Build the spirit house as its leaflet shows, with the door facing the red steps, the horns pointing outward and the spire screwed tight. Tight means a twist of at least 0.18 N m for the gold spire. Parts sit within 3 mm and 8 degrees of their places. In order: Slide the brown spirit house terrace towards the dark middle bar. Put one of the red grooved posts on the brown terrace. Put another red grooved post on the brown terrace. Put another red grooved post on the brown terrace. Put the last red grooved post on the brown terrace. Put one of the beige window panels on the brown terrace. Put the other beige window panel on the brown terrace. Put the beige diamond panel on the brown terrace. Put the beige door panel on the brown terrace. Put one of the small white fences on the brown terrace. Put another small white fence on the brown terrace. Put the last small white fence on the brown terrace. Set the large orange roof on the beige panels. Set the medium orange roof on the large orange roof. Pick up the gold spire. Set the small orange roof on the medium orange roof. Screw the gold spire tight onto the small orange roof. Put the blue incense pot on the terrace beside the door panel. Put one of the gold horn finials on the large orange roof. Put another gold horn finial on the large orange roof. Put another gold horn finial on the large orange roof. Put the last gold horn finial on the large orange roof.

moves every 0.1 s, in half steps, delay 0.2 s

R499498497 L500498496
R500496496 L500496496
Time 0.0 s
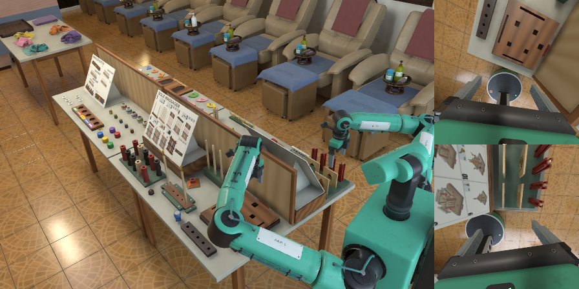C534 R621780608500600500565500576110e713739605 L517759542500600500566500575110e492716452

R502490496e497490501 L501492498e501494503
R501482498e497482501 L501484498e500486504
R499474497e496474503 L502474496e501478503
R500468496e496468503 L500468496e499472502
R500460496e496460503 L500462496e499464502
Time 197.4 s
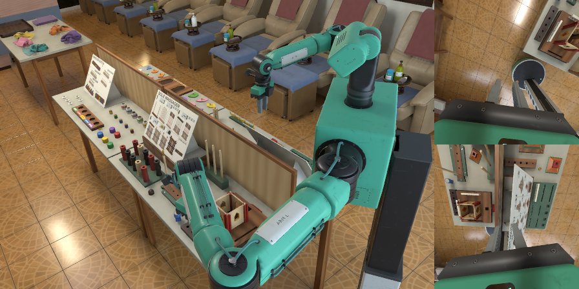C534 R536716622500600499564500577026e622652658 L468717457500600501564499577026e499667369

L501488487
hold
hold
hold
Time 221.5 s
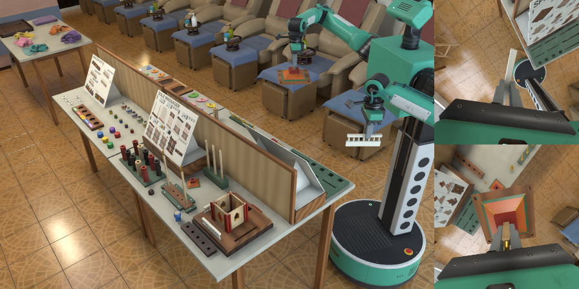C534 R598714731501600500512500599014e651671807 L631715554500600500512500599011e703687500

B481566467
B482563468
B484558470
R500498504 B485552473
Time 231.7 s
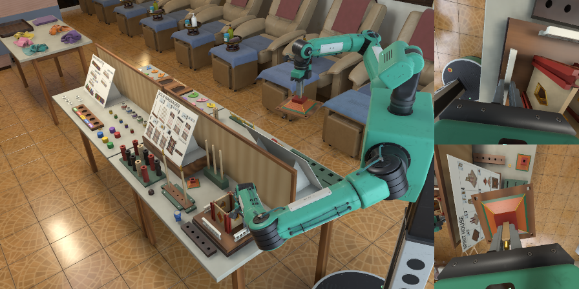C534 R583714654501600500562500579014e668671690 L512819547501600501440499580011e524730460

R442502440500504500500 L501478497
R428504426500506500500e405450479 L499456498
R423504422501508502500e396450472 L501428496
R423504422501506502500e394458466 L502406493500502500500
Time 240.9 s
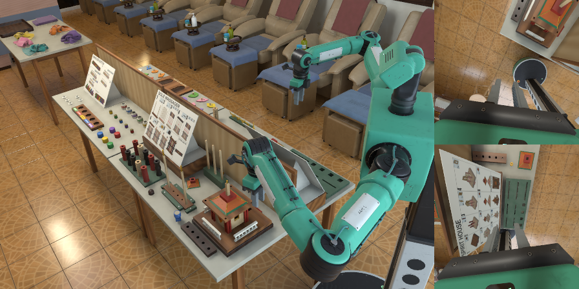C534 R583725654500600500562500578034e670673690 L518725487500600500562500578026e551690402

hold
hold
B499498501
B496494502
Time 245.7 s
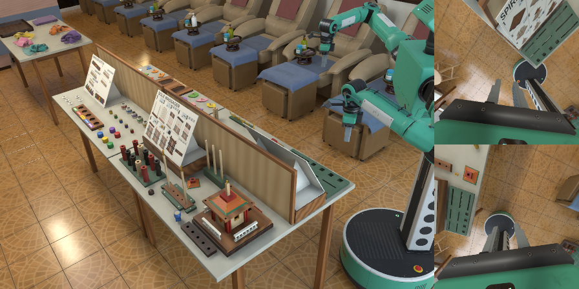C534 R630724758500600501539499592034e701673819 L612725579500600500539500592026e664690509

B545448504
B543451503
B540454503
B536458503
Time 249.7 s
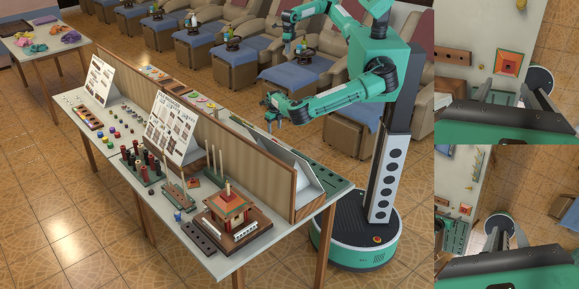C534 R593725806500600500537500593034e665673865 L563814725501600500583500556064e582732638

L500526496
hold
L502498498
hold
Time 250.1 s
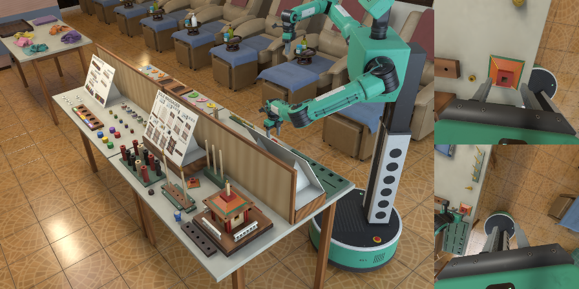C534 R593724806500600500537500593034e665673865 L562821726500600500583500556064e584736640

hold
hold
L500498496
L500498494
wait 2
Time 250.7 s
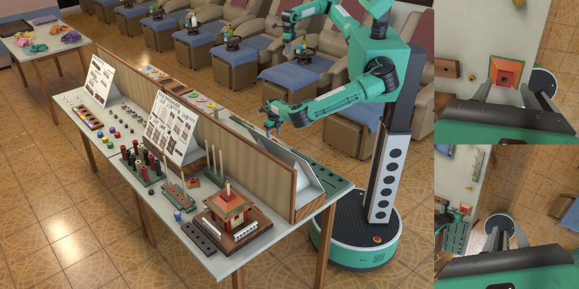C534 R593724806500600500537500593034e665673865 L562821726500600500583500556064e584736640

hold
L500516496500502500500
L498532494
L500538494
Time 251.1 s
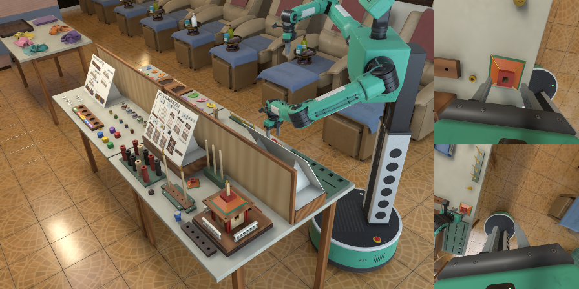C534 R593724806500600500537500593034e665673865 L562824725500600500583500555064e584736640

L500532496
L502520498
hold
hold
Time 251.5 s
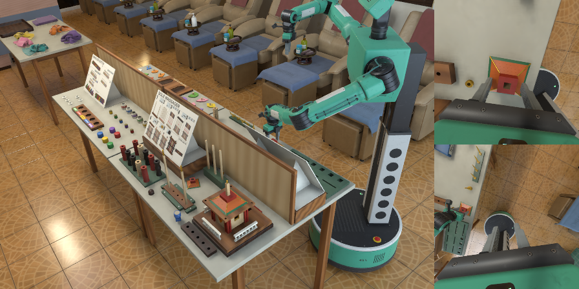C534 R593724806500600500537500593034e665673865 L562830725500600500583500555064e586740641

L502498498500500500467
hold
hold
hold
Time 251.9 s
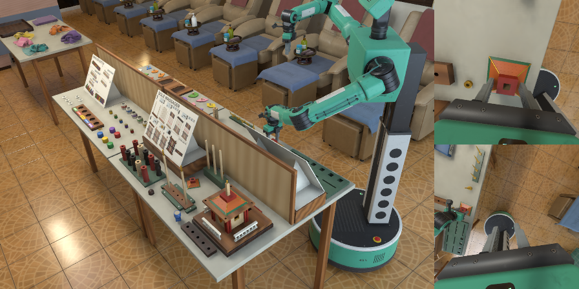C534 R593724806500600500537500593034e665673865 L562830725500600500583500555039e586740641

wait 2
R491514488500500500520 L502474498e492482500
R477534477 L502446498
R460556464 L500416498
R450572457 L500398496
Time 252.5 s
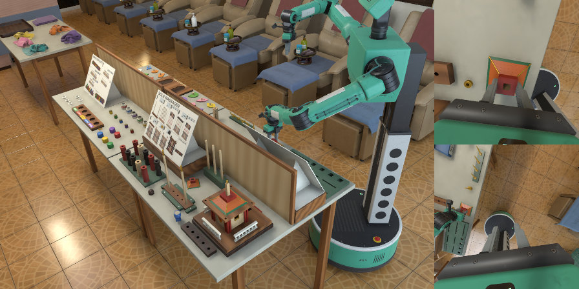C534 R592727804501600500537500593043e662672864 L562826725500600500583500555039e584737640

R445578453 L501388488e480442473
R443578453 L507392476500498500500e482440467
R443578453e414500459 L511402451500492500500
R445578453e413506455 L516414429500486500500
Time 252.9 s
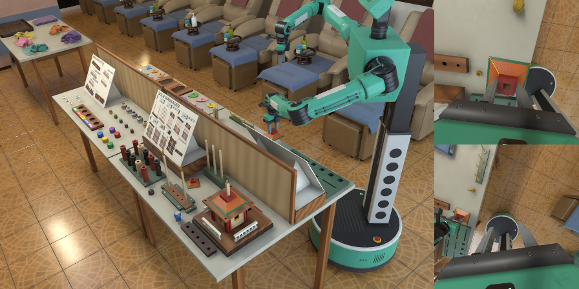C534 R579745795501600500537499593054e645671857 L562803723500600500583500556039e581725633

R445578451e415514453 L517424415500484498500
R443580451 L517428411500484498500
R443580453 L519430409498484498500
R443580455 L519432411498484500500
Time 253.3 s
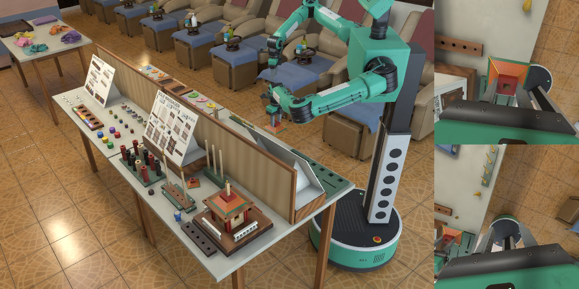C534 R567762785501600500537499593054e627674847 L565786707500600500577500564039e582716615

R443580455 L519432411500484500500
R443578455e428542436 L517432409500484500500
R443578453 L517430409500484498500
R443578453 L519430409500484498500e546460421
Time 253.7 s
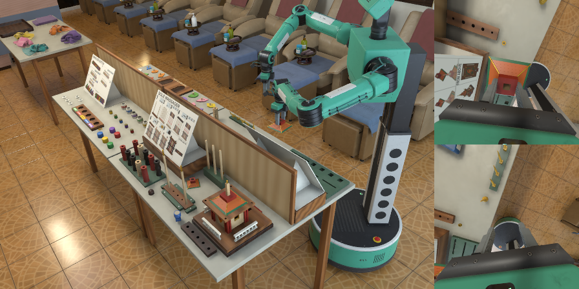C534 R556778777501600500537499593054e612682835 L568773690499600500570500572039e589708597

R443580455 L519432409500484498500e552460421
R444580457 L517432411498484500500e554462427
R452584463 L517432411498484500500
R462584470 L519430413500486500500
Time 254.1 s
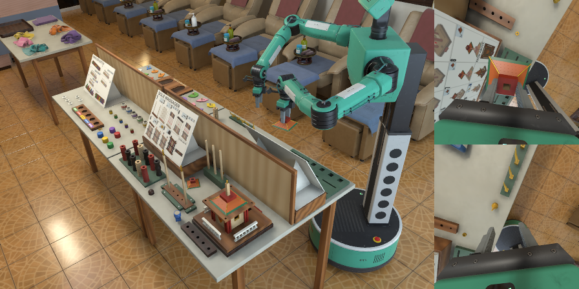C534 R542797766501600500537499593054e600694821 L572757669499600500560500580039e600700579

R477572483 L519430413500486498500
R490550493 L519430411500484498500
R498524500 L517430411500484500500
L517430413498484500500
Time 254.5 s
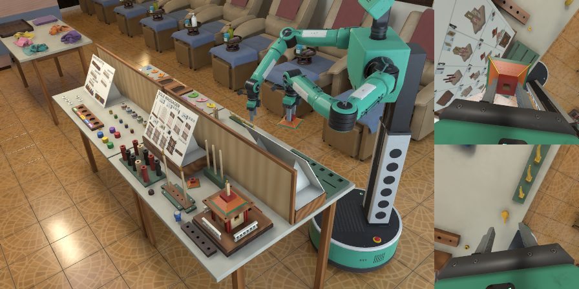C534 R536813761501600500537499593054e596706812 L575743650500600500551500586039e615695565

L517432415498484500500
L516436419500484500500
L512448435500488498500
L510464455498492498500
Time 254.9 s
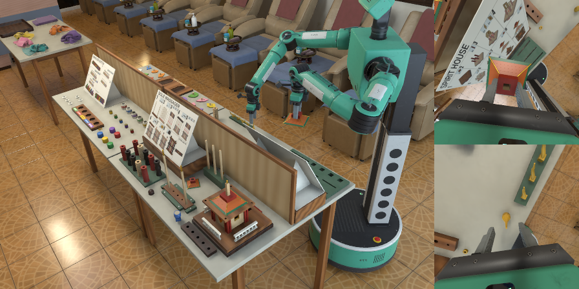C534 R536814761501600500537500593054e596707812 L578730633499600500542500591039e631692555

L505480480498496500500
hold
hold
L504498502
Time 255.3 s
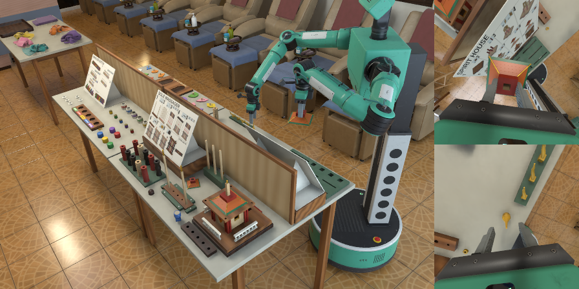C534 R536814761500600500537500593054e596707812 L580724625500600500537500593039e635691553

Le500492500
hold
R504506502
R506518500500502502500
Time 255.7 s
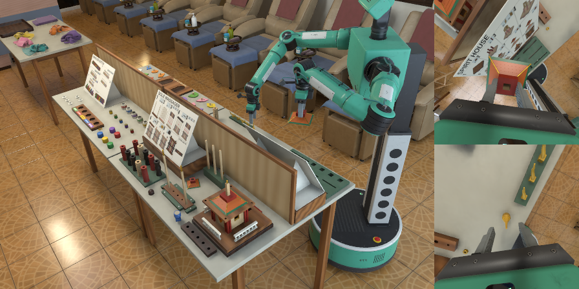C534 R536814761500600500537500593054e596706812 L580724625500600500537500593039e636690553

R508532498
R506542500
R504546500
R502546500
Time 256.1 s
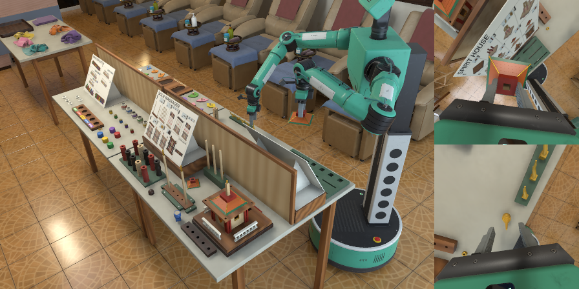C534 R537820761500600500538500593054e595710810 L580724625500600500537500593039e636690553

R502546502
R502546502
R502542502
R502536502
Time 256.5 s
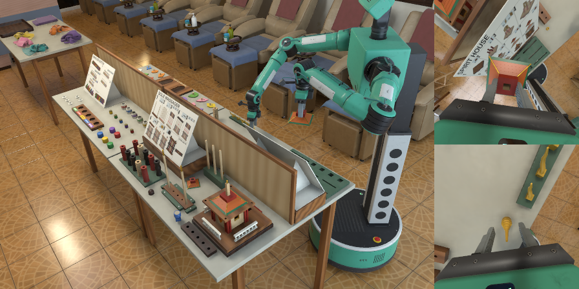C534 R537829761500600500538500593054e595718807 L580724625500600500537500593039e636690553

R502524502
R502510502
hold
hold
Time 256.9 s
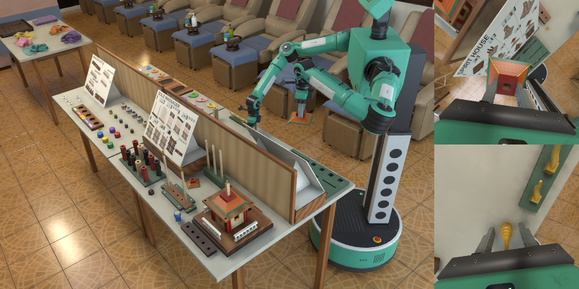C534 R537836761500600500538500593054e596722804 L580724625500600500537500593039e636690553

R504498502498500500465
hold
hold
R502498500
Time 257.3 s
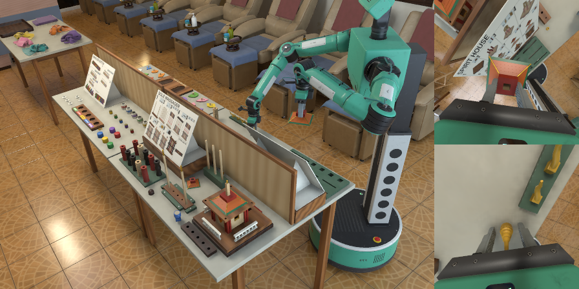C534 R537836761500600500538500593026e596722805 L580724625500600500537500593039e636690553

hold
hold
R502498502500500500493
R502498502500500500504
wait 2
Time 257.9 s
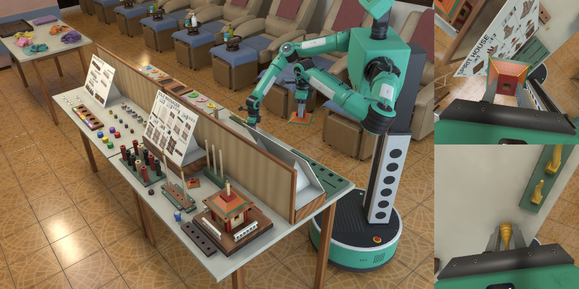C534 R537836761500600500538500593025e596723805 L580724625500600500537500593039e636690553

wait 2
R502474502e494480500
R502448502
R502418502
R504400502
R506390506
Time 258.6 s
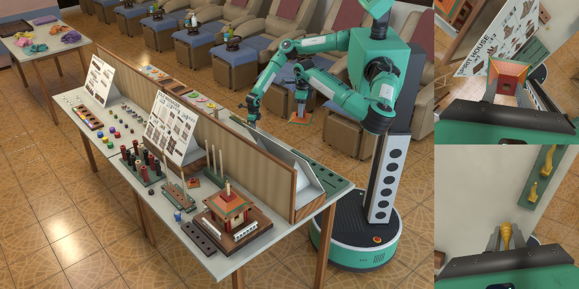C534 R537824761499600500538500593025e595715808 L580724625500600500537500593039e636690553

R513392509
R527396521
R542402530e527430553 Le494502502
R552410539e535430556
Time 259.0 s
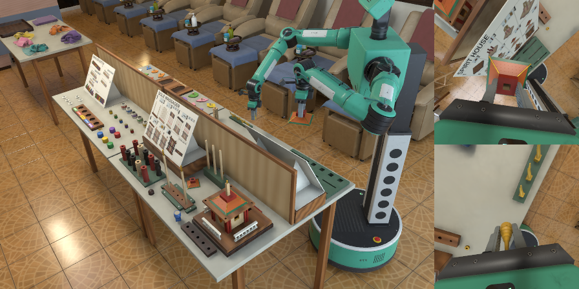C534 R540801763499600500538501593025e598699817 L580724625500600500537500593039e636690553

R559414545e543438560
R561418547
R561418547
R561418547
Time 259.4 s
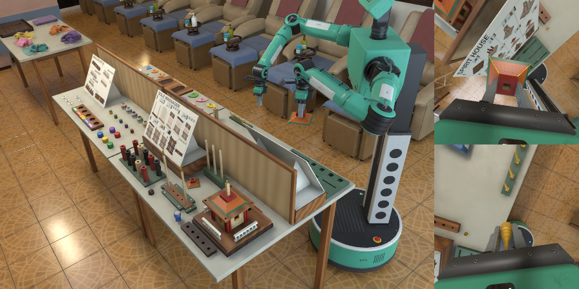C534 R551786771499600500538501593025e608685831 L580724625500600500537500593039e636691553

R561418547
R561418547
R561418547502498500500e569464548
R561416547e573466546
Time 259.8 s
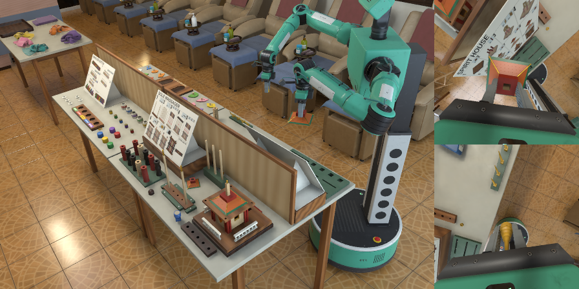C534 R563768781499600499538501593025e622677844 L580724625500600500537500593039e636691553

R561416547500500498500e574472542
R561418547e576482540
R561418547
R561418547
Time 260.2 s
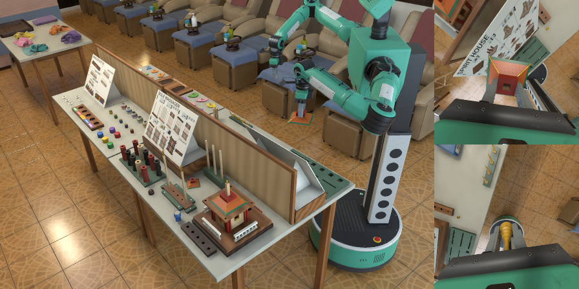C534 R575751790499600500537501593025e639670854 L580724625500600500537500593039e636691553

R561418547
R559418545
R554422543
R546440534
